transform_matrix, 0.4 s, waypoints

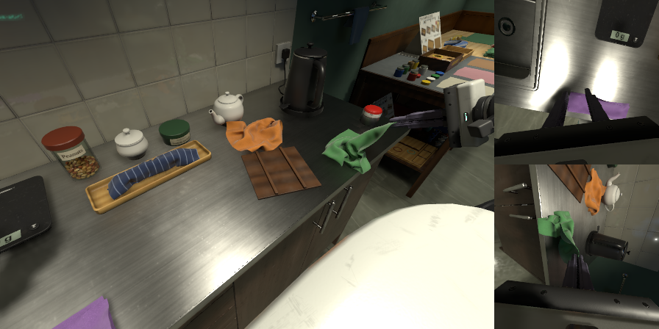R 273 -690 1047, 81 -16 -57, 56 -11 82, 2. L 456 294 1053, -1 0 -100, 34 -94 -1, 42. Base. Head -40 42. Camera 134 -54 1360, 57 -48 -67, -64 -77 0
right matrix: 0.195 0.555 0.809 0.273 0.981 -0.112 -0.160 -0.690 0.002 0.824 -0.566 1.047; gripper: 0.002
left matrix: 0.940 0.342 -0.007 0.456 0.342 -0.940 0.004 0.294 -0.005 -0.006 -1.000 1.053; gripper: 0.042
base: 0.000 0.000 0.000
head: -0.697 0.733

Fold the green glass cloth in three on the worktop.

right matrix: 0.071 0.712 0.699 0.296 0.997 -0.075 -0.025 -0.673 0.035 0.699 -0.715 1.133; gripper: 0.004
left matrix: 0.940 0.342 -0.007 0.456 0.342 -0.940 0.003 0.294 -0.006 -0.005 -1.000 1.053
